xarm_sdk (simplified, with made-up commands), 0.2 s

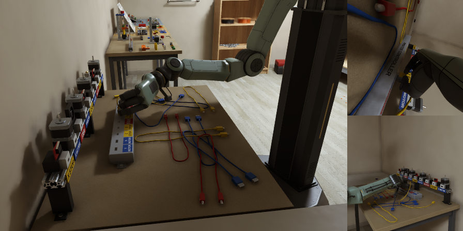R 813 46 59, 91 -22 -35, 25 96 6, 0, tips 22 42 129, 25 68 132, 8 54 75, -14 52 67. Base. Camera 979 885 434, -37 -82 -43, -91 41 -1
arm.set_servo_cartesian([813.1, 45.8, 58.6, 169.6, 69.1, 155.5])
arm.set_gripper_position(2)
arm.move_thumb(21.7, 41.8, 128.7)
arm.move_index(24.9, 68.3, 131.6)
arm.move_middle(8.0, 53.9, 75.1)
arm.move_ring(-13.5, 51.5, 66.9)
base.move(0.0, 0.0, 0.0)

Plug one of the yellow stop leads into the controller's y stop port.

arm.set_servo_cartesian([814.2, 45.7, 56.0, 169.8, 69.1, 155.7])
arm.set_gripper_position(0)
arm.move_thumb(23.6, 53.3, 123.7)
arm.move_index(26.7, 56.3, 125.1)
arm.move_middle(8.0, 54.0, 75.4)
arm.move_ring(-13.5, 50.7, 67.4)
